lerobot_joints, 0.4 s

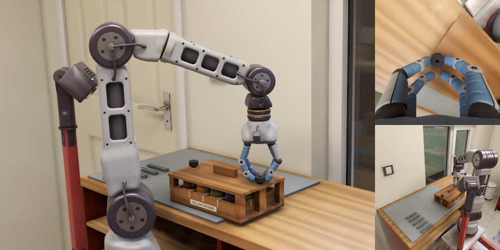R joints 29 -8 121 0 67 -164, 619 -168 112, 1 0 -100, -70 71 0, 23, tips 18 -20 147, 18 19 147, -18 13 145, -18 -14 145. Torso joints 246. Base. Camera -418 -1314 601, 56 80 -22, 81 -59 -5
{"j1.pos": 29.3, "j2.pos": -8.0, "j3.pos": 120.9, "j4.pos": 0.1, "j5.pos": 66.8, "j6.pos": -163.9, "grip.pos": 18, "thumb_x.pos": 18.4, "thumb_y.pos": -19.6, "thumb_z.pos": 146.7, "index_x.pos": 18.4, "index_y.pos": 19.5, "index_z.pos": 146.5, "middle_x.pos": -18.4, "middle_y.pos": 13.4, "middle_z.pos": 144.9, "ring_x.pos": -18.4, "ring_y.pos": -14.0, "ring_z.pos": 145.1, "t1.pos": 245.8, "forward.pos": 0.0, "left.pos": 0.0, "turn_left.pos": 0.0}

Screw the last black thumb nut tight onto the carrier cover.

{"j1.pos": 30.4, "j2.pos": -6.6, "j3.pos": 119.6, "j4.pos": -0.1, "j5.pos": 66.7, "j6.pos": -125.4, "grip.pos": 5, "thumb_x.pos": 18.4, "thumb_y.pos": -1.6, "thumb_z.pos": 140.1, "index_x.pos": 18.4, "index_y.pos": -5.1, "index_z.pos": 136.2, "middle_x.pos": -18.4, "middle_y.pos": -3.9, "middle_z.pos": 136.7, "ring_x.pos": -18.4, "ring_y.pos": 3.9, "ring_z.pos": 136.9, "t1.pos": 245.8, "forward.pos": 0.2, "left.pos": 0.0, "turn_left.pos": 0.0}
